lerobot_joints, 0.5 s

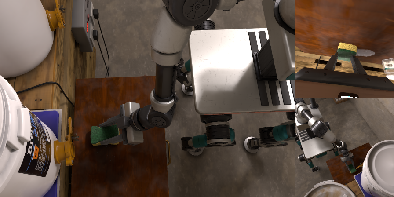R joints -11 79 23 94 34 -46 -33, 607 245 26, 70 5 -71, -7 100 1, 49. Torso joints 286. Camera 467 461 1009, -1 -33 -95, -100 4 0
{"j1.pos": -10.9, "j2.pos": 78.7, "j3.pos": 23.0, "j4.pos": 94.3, "j5.pos": 33.6, "j6.pos": -46.4, "j7.pos": -33.0, "grip.pos": 39, "t1.pos": 285.7}

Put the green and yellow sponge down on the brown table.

{"j1.pos": -9.9, "j2.pos": 78.5, "j3.pos": 22.4, "j4.pos": 95.2, "j5.pos": 32.5, "j6.pos": -46.2, "j7.pos": -32.3, "grip.pos": 37, "t1.pos": 285.6}
